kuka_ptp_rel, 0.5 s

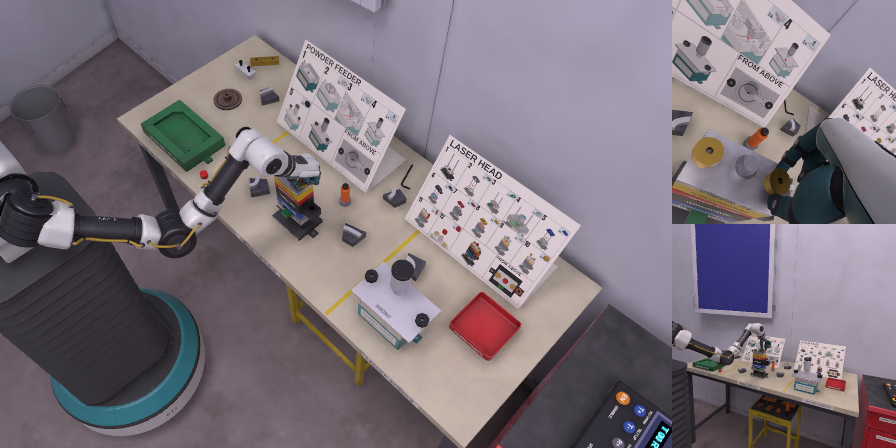R joints 49 23 81 18 -93 2, 614 -402 225, 0 0 -100, 99 -13 0, 10, tips 13 30 125, 17 65 126, 7 44 70, -10 42 62, -21 41 55. Torso joints 390. Base. Camera 12 -1171 1503, 38 40 -84, 73 -69 0

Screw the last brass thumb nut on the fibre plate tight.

PTP_REL {A1 0.06, A2 -0.05, A3 -0.13, A4 -0.06, A5 0.05, A6 -0.04}
GRIP(17.3)
SET_thumb({thumb_x -7.4, thumb_y -18.4, thumb_z 4.1})
SET_index({index_x 1.1, index_y 18.2, index_z 3.9})
